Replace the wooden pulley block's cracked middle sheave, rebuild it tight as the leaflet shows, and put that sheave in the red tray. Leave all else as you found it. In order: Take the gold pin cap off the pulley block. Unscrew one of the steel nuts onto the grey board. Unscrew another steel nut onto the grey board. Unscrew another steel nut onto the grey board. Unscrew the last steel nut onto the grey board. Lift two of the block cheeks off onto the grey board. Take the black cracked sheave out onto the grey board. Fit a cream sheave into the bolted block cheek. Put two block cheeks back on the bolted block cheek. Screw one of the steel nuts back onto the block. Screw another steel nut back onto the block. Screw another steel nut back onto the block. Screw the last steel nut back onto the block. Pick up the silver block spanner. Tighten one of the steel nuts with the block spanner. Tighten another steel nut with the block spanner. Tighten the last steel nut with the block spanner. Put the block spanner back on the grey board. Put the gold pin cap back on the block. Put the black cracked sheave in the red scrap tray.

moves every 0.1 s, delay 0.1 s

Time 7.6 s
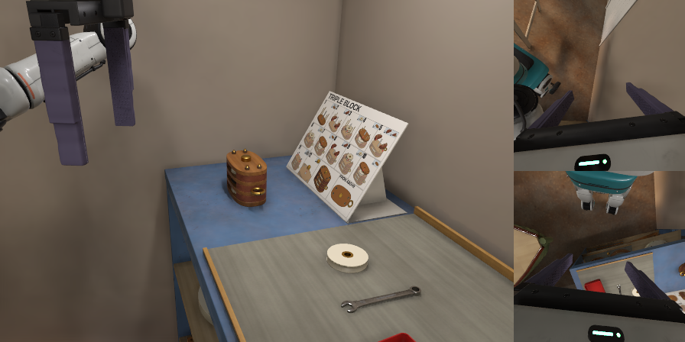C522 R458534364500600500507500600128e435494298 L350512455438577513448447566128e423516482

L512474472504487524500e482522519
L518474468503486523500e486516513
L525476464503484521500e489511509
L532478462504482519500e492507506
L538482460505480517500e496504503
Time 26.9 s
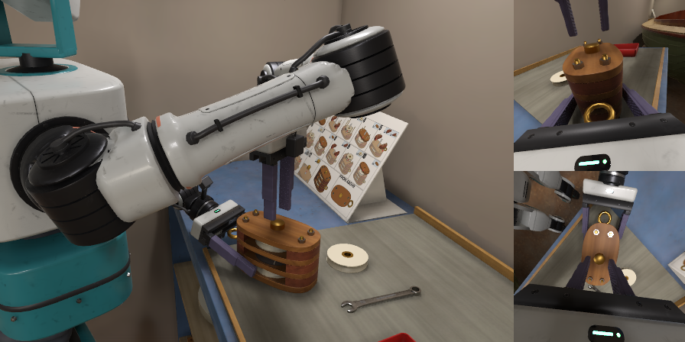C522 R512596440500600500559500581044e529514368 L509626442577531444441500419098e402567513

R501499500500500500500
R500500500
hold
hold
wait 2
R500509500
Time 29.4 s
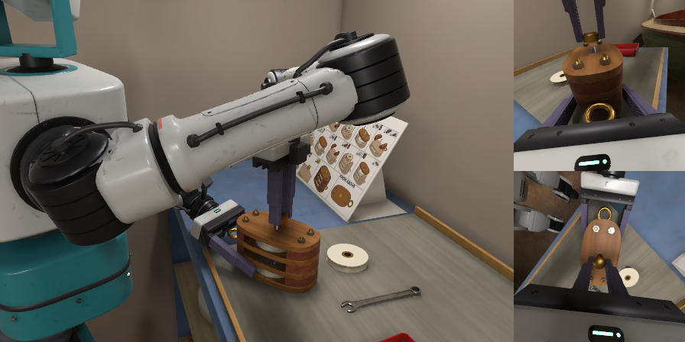C522 R516598436500600500562500578029e531515361 L509626442576531444441500419098e402567513

R535499456500510500500e506503452
R536500454499511500500e503505453
R536500455499511500500e500506454
R535501455499511500500e498509457
R535504455499511500500e496511459
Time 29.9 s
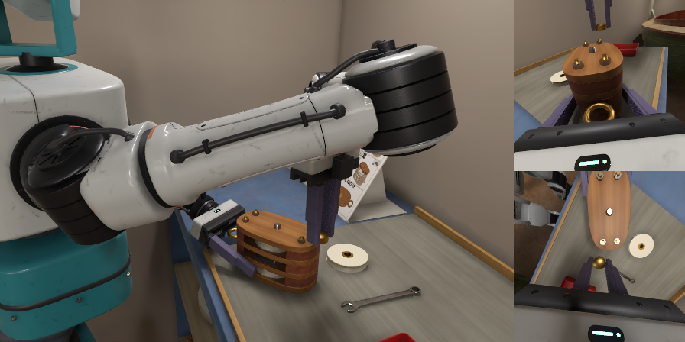C522 R535597412500600501576500565029e532518335 L509626442576531444441500419098e402567513

R533511458499511499500e495512464
R525528468499511499500e497514476
R515544481500511500500e501517490
R507553492500510500500e504518500
R502552498500509499500e506517509
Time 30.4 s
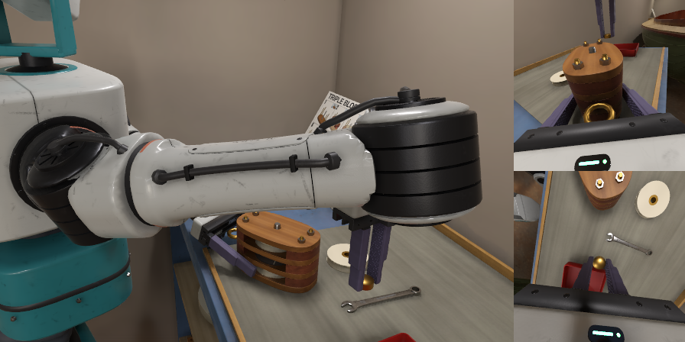C522 R548612395499600500588501547029e532527325 L509626442576531444441500419098e402567513

R500543500500508499500
R500531500500506500500
R499519500e502514501
R500511501
R500505500
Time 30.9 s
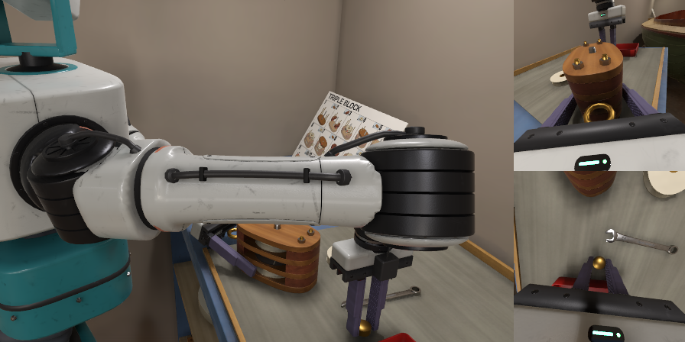C522 R548630395499600499593501538029e534534328 L509626442576531444441500419098e402567513

hold
hold
R499500500500500500515
R500500500500500500511
R500500500
hold
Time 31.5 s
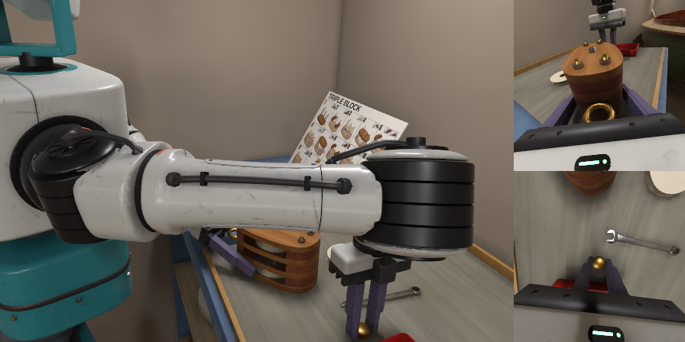C522 R548631395500600500593500538031e534534328 L509626442576531444441500419098e402567513

hold
hold
R500494500500503500500
R500483500500508500500
R500468500500519500500
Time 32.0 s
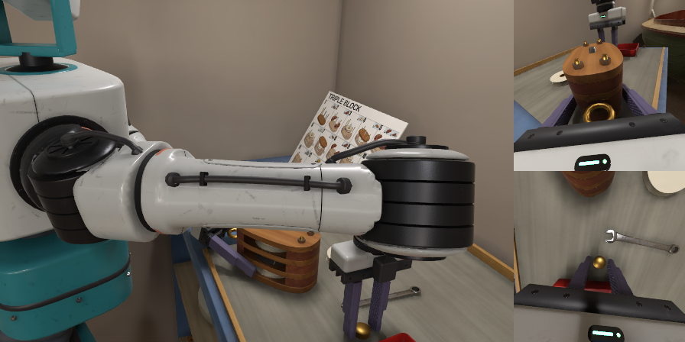C522 R548626395500600500596500529040e533533327 L509626442576531444441500419098e402567513

R500455500500534500500
R500448500500544500500
R499446501500547500500
R492454510500548500500e497479505
R480470524499549500500e501478520
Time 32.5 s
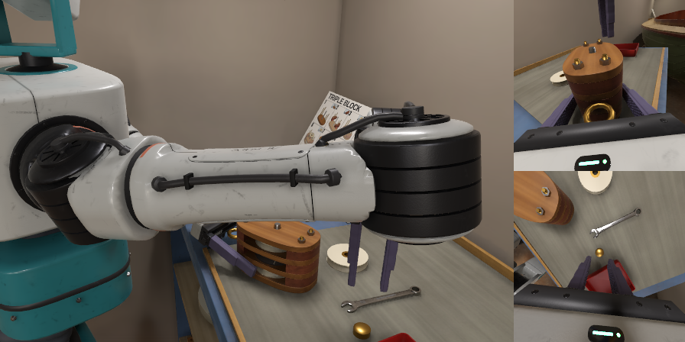C522 R547601397500600501590500456040e531524323 L509626442577531444441500419098e402567513

R471484536499549501500e504481533
R468494542500548501500e505485539
R467499543500548500500e503486542
R467501542500547500500e500486544
R471501536500540500500e498490538
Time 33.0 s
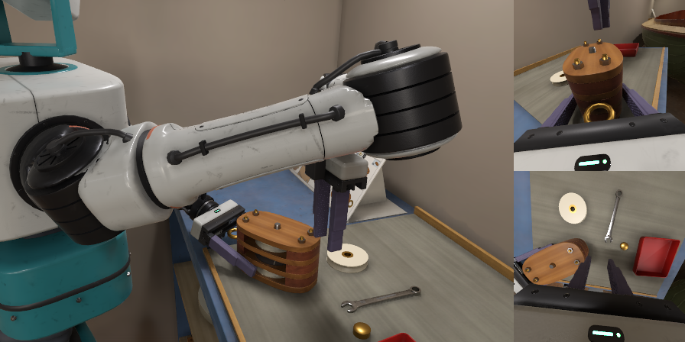C522 R530597418500600499520499402040e532515345 L509626442577531444441500419098e402567513

R479502526501530500500e497492528
R487502515501518501500
R495500506501508500500
hold
hold
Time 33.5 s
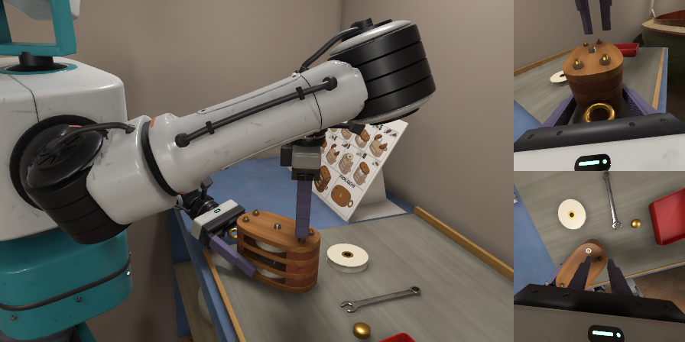C522 R523598426500600500489500401040e531512353 L509626442576531444441500419098e402567513

R501500500
R500500500500500501484
R500500500
R500500500500500500500
hold
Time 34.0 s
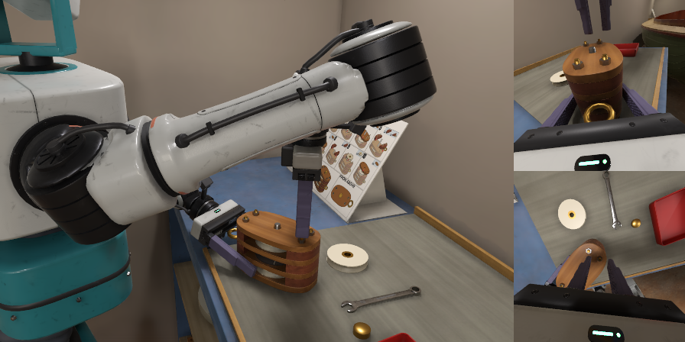C522 R524598426500600500489500401040e531513353 L509626442576531444441500419098e402567513

hold
hold
R500504500
R501512500
R501516500
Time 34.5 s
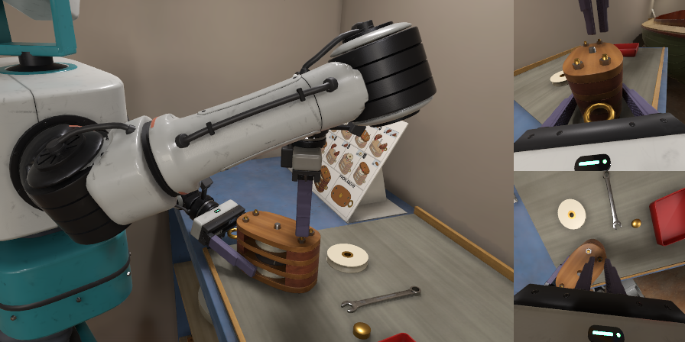C522 R524600426500600500489500401024e532514354 L509626442576531444441500419098e402567513

R501513500
R500508500
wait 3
R500499500500500500476
hold
R500500500
